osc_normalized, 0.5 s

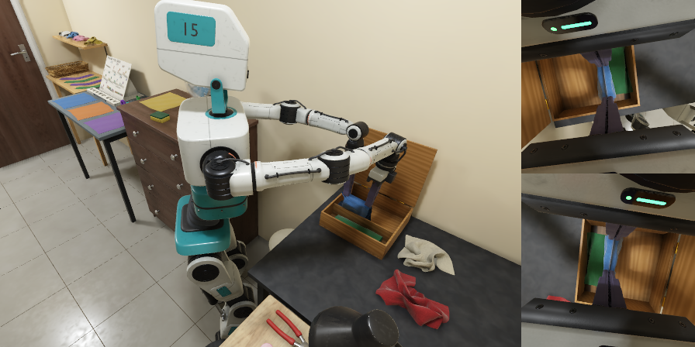R 599 -117 143, -12 1 -99, 79 60 -9, 2. L 542 -41 143, -3 -11 -99, -79 -60 9, 2. Base. Camera 42 -888 883, 14 81 -58, 98 -17 0

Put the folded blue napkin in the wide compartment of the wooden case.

[0.071, 0.053, -0.114, 0.052, -0.073, 0.002, 1.00, 0.069, 0.052, -0.113, 0.055, -0.065, 0.000, 1.00, 0.000, 0.000, 0.000]
